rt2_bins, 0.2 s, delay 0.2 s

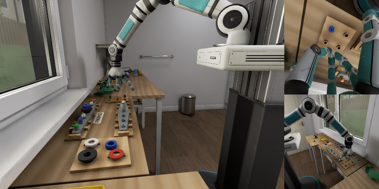R 630 -233 77, 0 0 -100, 31 95 0, 9, tips 0 -12 145, 99 -32 140, 8 10 146, -7 10 146, -100 -32 140. Base. Camera 381 732 300, 8 -96 -25, -100 -9 0

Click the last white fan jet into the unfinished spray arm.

0 117 162 137 128 128 128 219 128 129 127 128 128 128 128 128 128 128 128 127 128 128 128 128 128 128
